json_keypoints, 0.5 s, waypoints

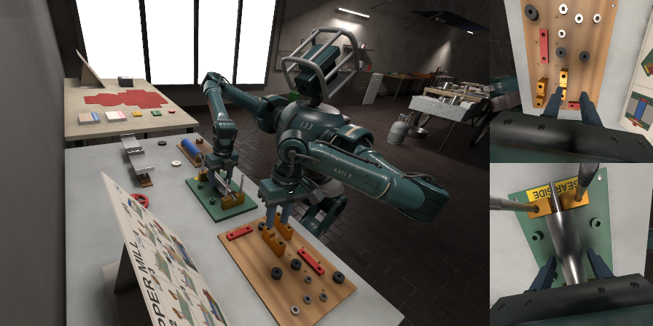R 426 -18 44, 1 -1 -100, -100 0 -1, 58. L 436 294 122, -1 1 -100, 99 -17 -1, 33. Base. Camera 790 593 522, -53 -70 -48, -82 56 11
{"right": {"points": [425.3, -16.8, 164.1, 465.3, -17.6, 44.4, 387.0, -17.6, 43.8]}, "left": {"points": [437.8, 292.4, 241.5, 462.4, 289.1, 121.2, 410.6, 298.0, 121.9]}, "base": [0.0, 0.0, 0.000]}

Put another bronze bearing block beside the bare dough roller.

{"right": {"points": [419.6, -72.5, 256.9, 459.9, -73.2, 137.3, 381.6, -73.2, 136.6]}, "left": {"points": [359.2, 255.0, 200.1, 384.5, 251.2, 79.9, 332.7, 260.1, 80.2]}, "base": [0.1, 0.0, 0.000]}
